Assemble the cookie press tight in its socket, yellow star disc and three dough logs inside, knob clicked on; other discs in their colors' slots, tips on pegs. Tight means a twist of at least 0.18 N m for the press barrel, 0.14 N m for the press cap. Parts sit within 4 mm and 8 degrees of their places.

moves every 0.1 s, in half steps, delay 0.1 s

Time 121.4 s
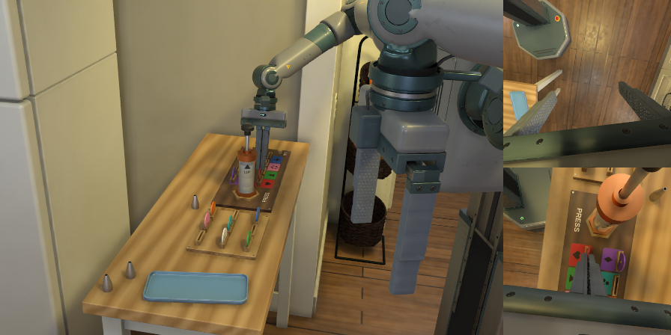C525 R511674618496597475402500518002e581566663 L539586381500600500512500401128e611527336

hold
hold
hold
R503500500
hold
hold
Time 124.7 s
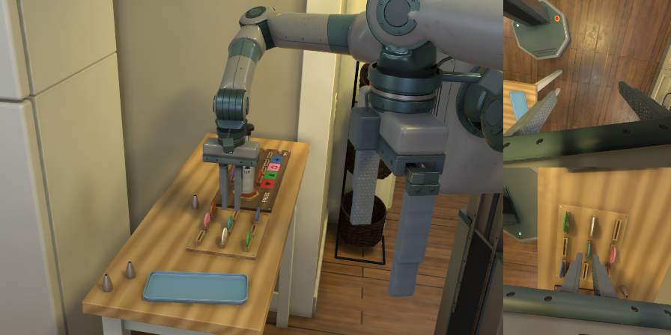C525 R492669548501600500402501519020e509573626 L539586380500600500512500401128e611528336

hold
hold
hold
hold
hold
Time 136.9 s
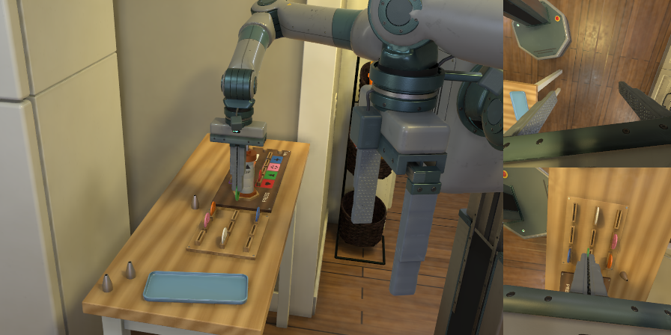C525 R493657562500600499402500518002e521565639 L539586380500600500512500401128e611528336

R451498670e609490577
R452498672e600488563
R464498675
R482500675
R516500671
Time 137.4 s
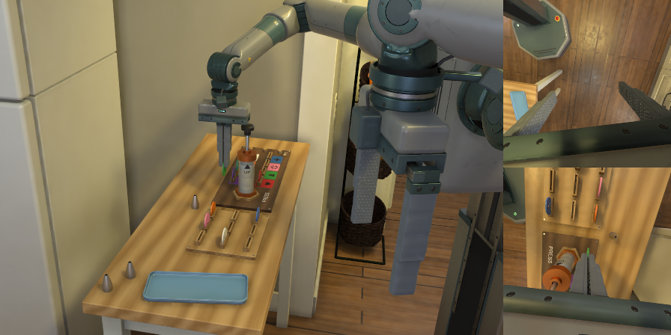C525 R485657596500600499402500518002e543564653 L539586380500600500512500401128e611528336

R551500661
R589500644
R618506623
R630526603
R626550586
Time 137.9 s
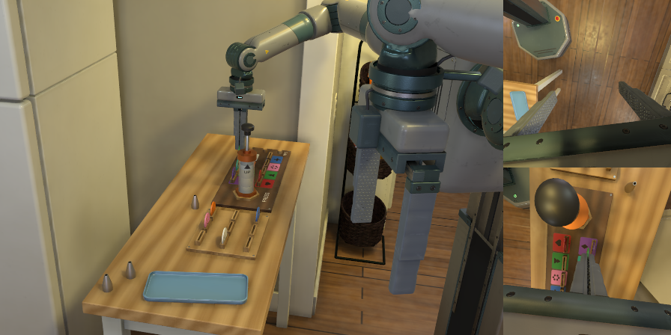C525 R498658622499600499402499518002e567565661 L539586381500600500512500401128e611528336

R597570560
R560574537
R530554519
R512530508
hold
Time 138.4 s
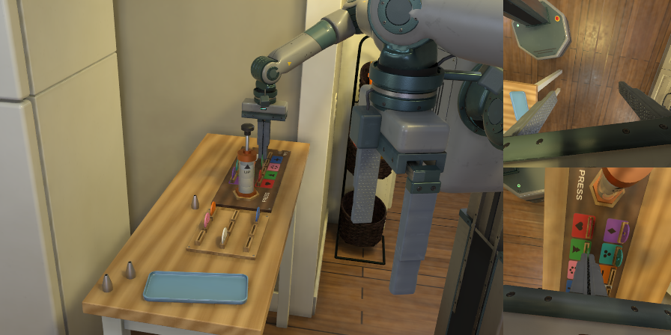C525 R513670632500600500402500518002e583566663 L539586381501600500512500401128e611527336

hold
hold
hold
hold
hold
R500498497
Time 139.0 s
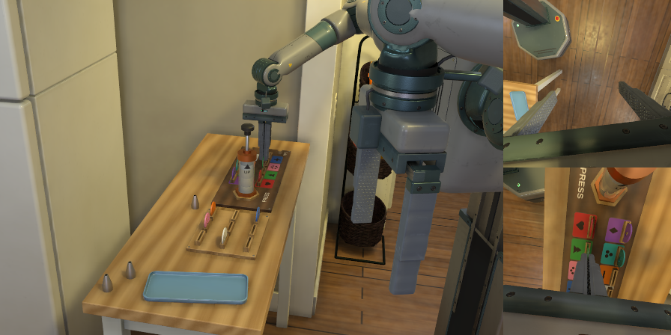C525 R513671633500600500402500518002e583566663 L539586381500600500512500401128e611527336

hold
hold
hold
hold
R501504499
R504510499
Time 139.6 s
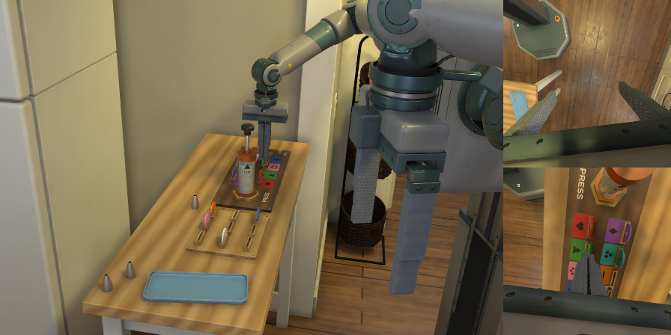C525 R513671632500600500402500518002e583566663 L539586381500600500512500401128e611527336

R504516499
R503520500
R501522499
R501522499
R503516500
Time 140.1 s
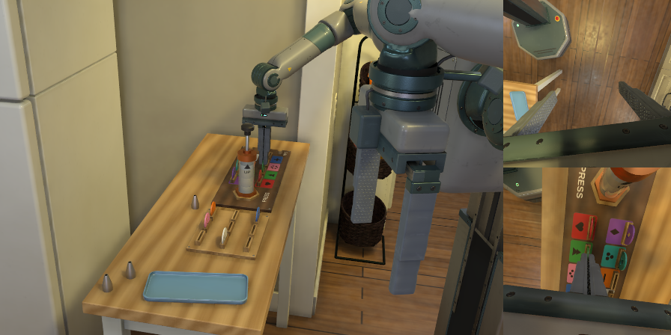C525 R513675632500600500402500518002e581566663 L539586381500600500512500401128e611527336

hold
hold
hold
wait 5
R503500500500500500518
hold
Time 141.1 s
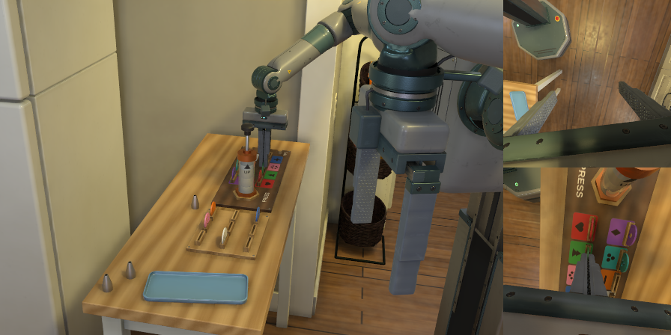C525 R513676632500600500402500518002e580566663 L539586380500600500512500401128e611527336

hold
hold
R501486499
R501468499e518502500
R493440495e523504501
R480412486
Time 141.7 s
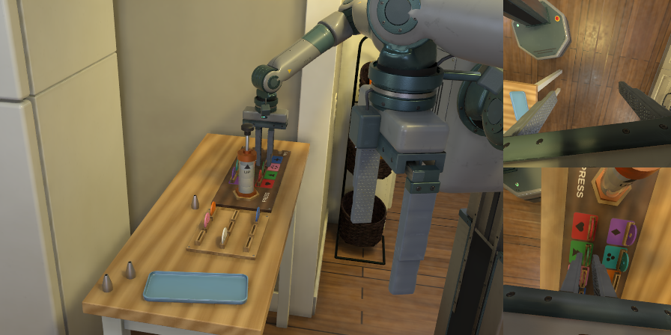C525 R514674632500600500402500518020e583566663 L539586381500600500512500401128e611527336

R452404468
R419414449
R391438429
R373464415
R374482401e339490464
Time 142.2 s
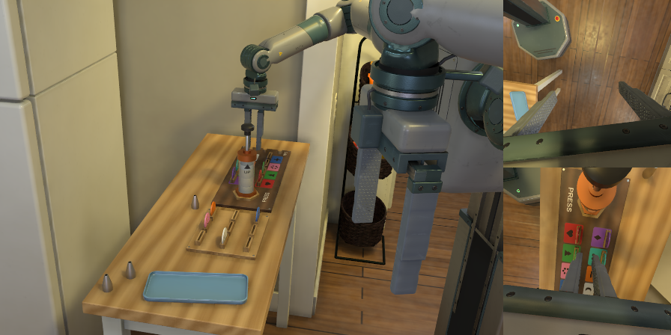C525 R503659626500600500402500518020e575566662 L540586381500600500512500401128e611527336

R384492386e336488451
R407494369e347488444
R433496353e357488440
R459498343
R485502336
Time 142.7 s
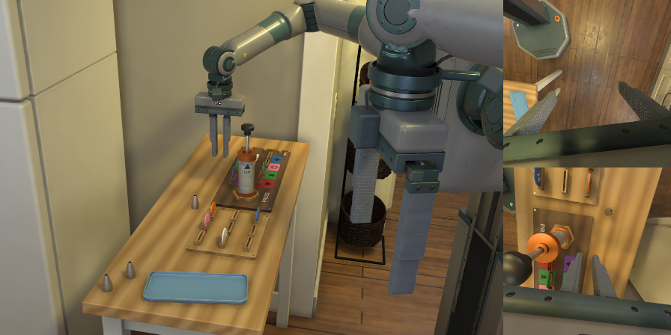C525 R480657600500600500402500518020e539563651 L539586381500600500512500401128e611527336

R500518339
R508538347
R510558376
R509570414e431532441
R507562454
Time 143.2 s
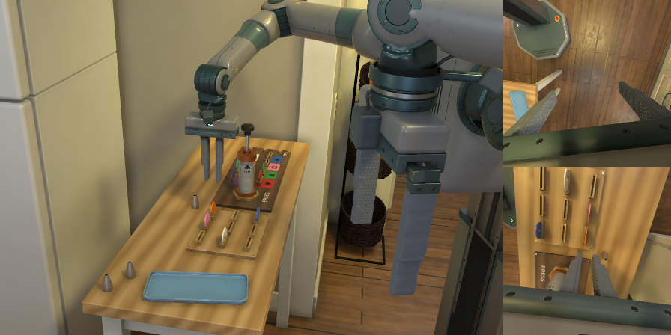C525 R479664570500600500402500518020e519567637 L539586380500600500512500401128e611527336

R505538479
hold
R501504499
hold
hold
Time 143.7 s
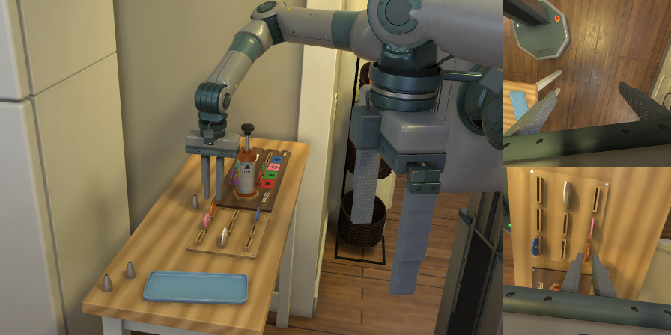C525 R480670566500600500402500518020e517569635 L539586380500600500512500401128e611527336

hold
R501508501
R501520501
R501532501
R501538501
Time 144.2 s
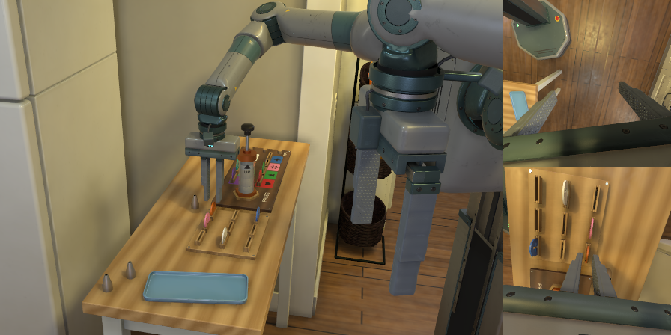C525 R479673566500600500402500518020e516571635 L539586380500600500512500401128e611527336

R501530501
R501518501500500500480
R501506501
hold
hold
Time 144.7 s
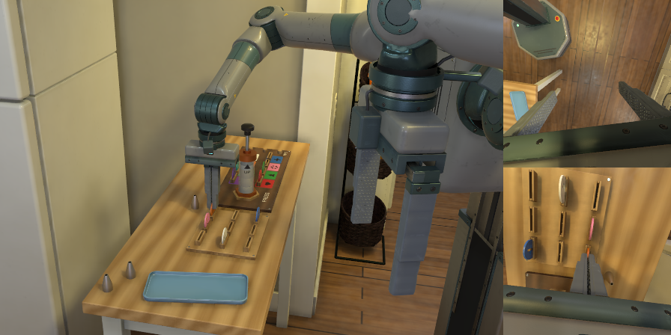C525 R479677566500600500402500518002e516573634 L539586380500600500512500401128e611527336

R503496500
R503478500
R501454504
R502420523
R503400545
R507406588e569452559
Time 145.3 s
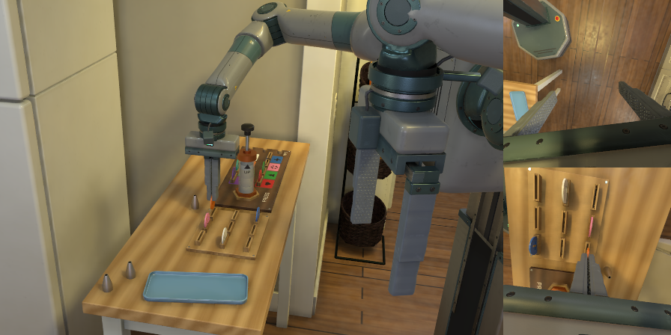C525 R479667569500600500402500518002e519568638 L539586380500600500512500401128e611527336

R507426625
R509456653
R512478666
R518492672
R526496673
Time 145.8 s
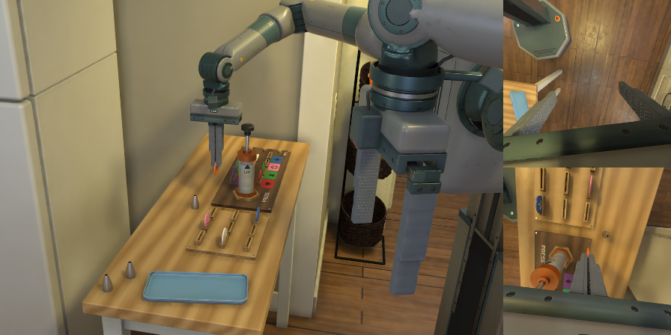C525 R480657594500600499402500518002e536564649 L539586380500600500512500401128e611528336

R535498670
R545498670
R553500667
R559508665
R558528655
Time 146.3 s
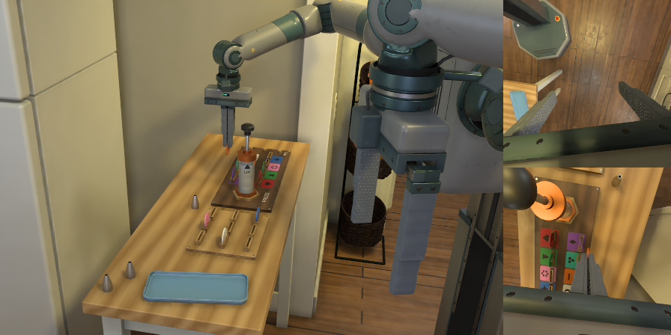C525 R489658631500600499402500518002e565566661 L539586381500600500512500401128e611528336

R555552639
R541568603
R528572564
R514552530
R508530512
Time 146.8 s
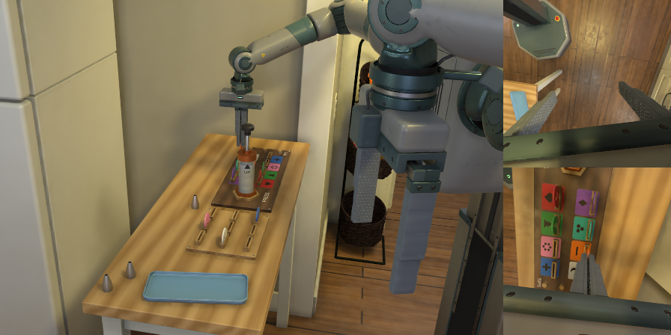C525 R496669650500600499402501518002e573566662 L539586381500600500512500401128e611527336

hold
hold
hold
hold
R503504500
R503510500
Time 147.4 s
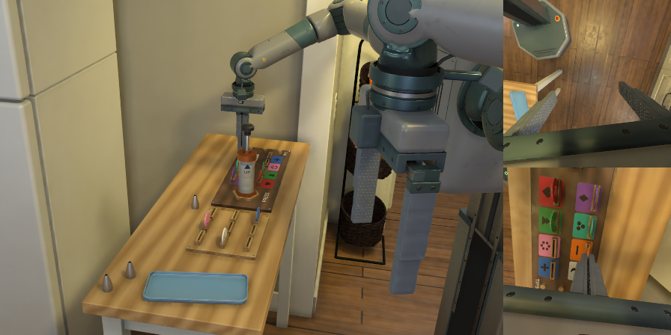C525 R497671651500600500402500518002e572567662 L539586381500600500512500401128e611527336

R503516500
R501518499
R501522499
R501520499
R503514500
